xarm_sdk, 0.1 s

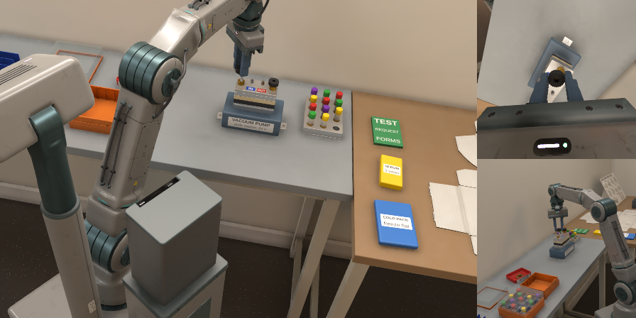R 149 -496 179, -1 1 -100, 93 -36 -1, 26. Base. Camera -530 353 931, 43 -56 -70, -73 -67 9
arm.set_servo_cartesian([148.6, -496.2, 179.3, -179.5, -0.4, 68.7])
arm.set_gripper_position(199)
base.move(0.0, 0.0, 0.0)

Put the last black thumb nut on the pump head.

arm.set_servo_cartesian([151.3, -506.8, 163.1, -179.5, -0.4, 74.2])
arm.set_gripper_position(139)
